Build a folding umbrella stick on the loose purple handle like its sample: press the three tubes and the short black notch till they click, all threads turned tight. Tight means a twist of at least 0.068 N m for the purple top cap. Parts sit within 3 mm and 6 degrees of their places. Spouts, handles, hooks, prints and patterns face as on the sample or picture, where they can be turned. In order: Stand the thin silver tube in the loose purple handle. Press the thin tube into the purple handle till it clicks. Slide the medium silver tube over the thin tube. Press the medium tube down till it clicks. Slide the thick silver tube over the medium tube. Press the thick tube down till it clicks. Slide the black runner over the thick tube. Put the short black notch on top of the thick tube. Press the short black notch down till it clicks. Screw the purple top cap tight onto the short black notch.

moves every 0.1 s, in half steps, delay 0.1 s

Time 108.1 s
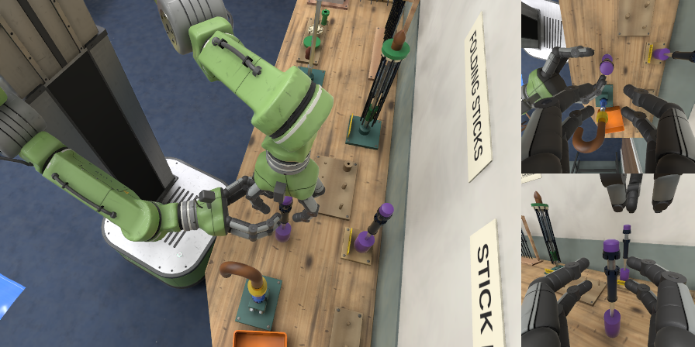C560 R503669328599504514514500401050t519467646i518533646m482532647r482468646e382631353 L510643316500600501596500472040t518528646i518472646m482472647r482528647e472598381

R475530532 L498494501
R478526528
R484518521 L499498503
R492510511
R498504505500498500500
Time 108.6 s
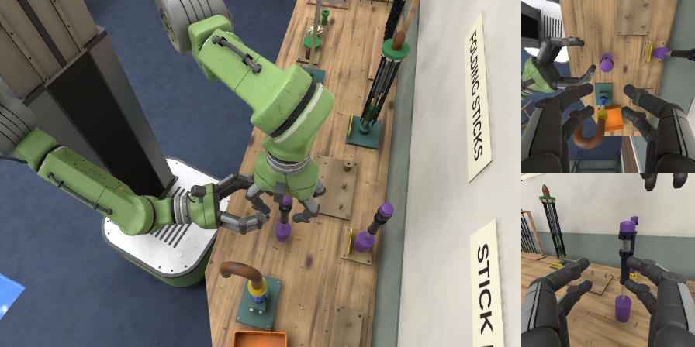C560 R499674333599504515515500401050t519467646i518533646m482532647r482468646e378632354 L510642316500600501596500472040t518528646i518472646m482472647r482528647e472597381

hold
hold
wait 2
R499496503
L500498504
hold
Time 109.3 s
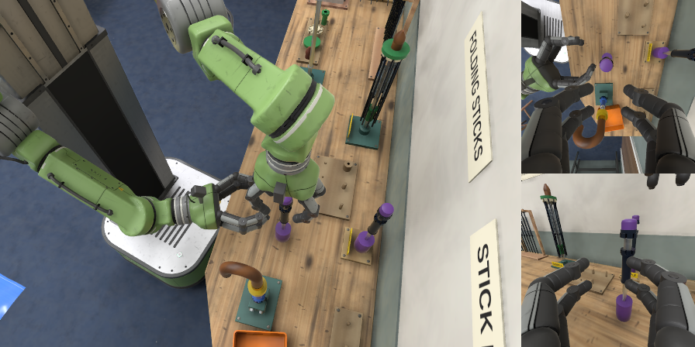C560 R499674333599504515515500401050t519467646i518533646m482532647r482468646e378632354 L510642316500600501596500472040t518528646i518472646m482472647r482528647e472597381

hold
hold
hold
hold
hold
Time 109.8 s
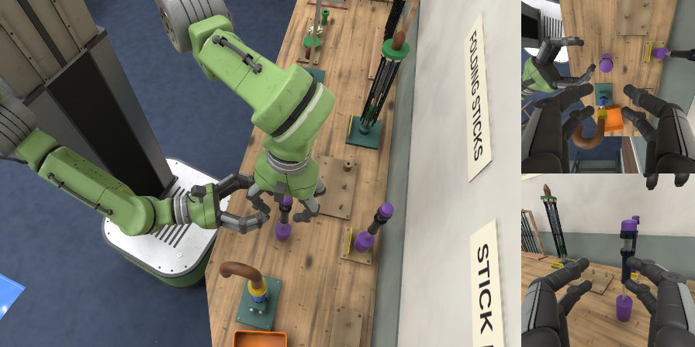C560 R499674333599504515515500401050t519467646i518533646m482532647r482468646e378632354 L510642316500600501596500472040t518528646i518472646m482472647r482528647e472597381

hold
hold
hold
hold
hold
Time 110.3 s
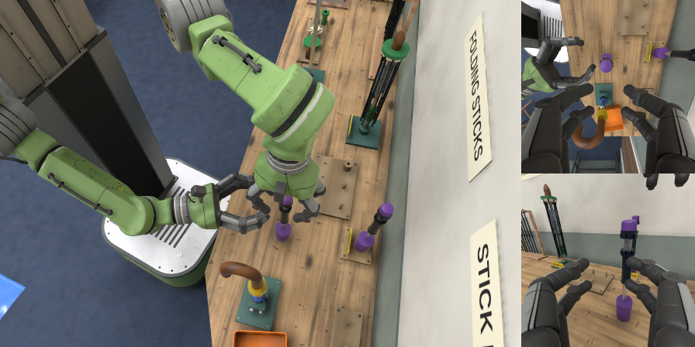C560 R499674333599504515515500401050t519467646i518533646m482532647r482468646e378632354 L510642316500600501596500472040t518528646i518472646m482472647r482528647e472597381

done
